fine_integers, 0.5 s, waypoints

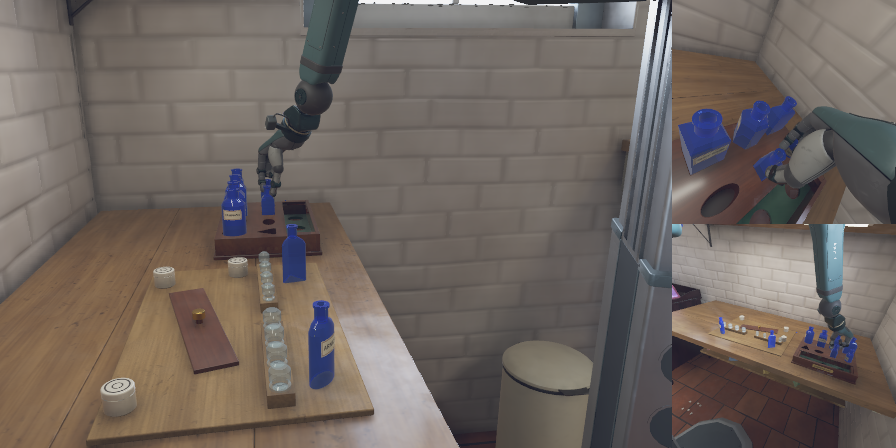R 628 -254 899, 11 13 -99, 78 -63 0, 17, tips 15 24 125, 15 70 125, 7 44 74. Camera 145 840 1159, 28 -92 -28, -96 -29 0
62811,-25414,89914,-27630,-13143,-2407,1749,1518,2411,12465,1489,6964,12498,674,4356,7408

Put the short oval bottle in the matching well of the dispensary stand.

61010,-22231,95318,-27186,-14397,-1768,1791,1520,2424,12466,1474,6978,12494,670,4354,7417
